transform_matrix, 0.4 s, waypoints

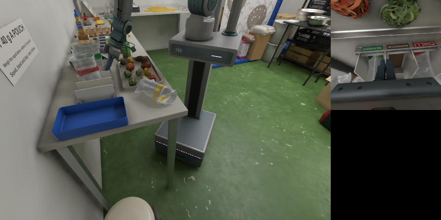R 390 -378 878, 35 -35 -87, 71 71 0, 2. Base. Camera 938 210 1236, -68 -31 -66, -42 91 0
matrix: -0.612 0.709 0.351 0.390 0.615 0.706 -0.352 -0.378 -0.497 0.000 -0.868 0.878; gripper: 0.002
base: 0.000 0.000 0.000

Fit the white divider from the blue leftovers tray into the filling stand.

matrix: -0.609 0.709 0.356 0.390 0.612 0.706 -0.358 -0.379 -0.504 0.000 -0.864 0.877; gripper: 0.015
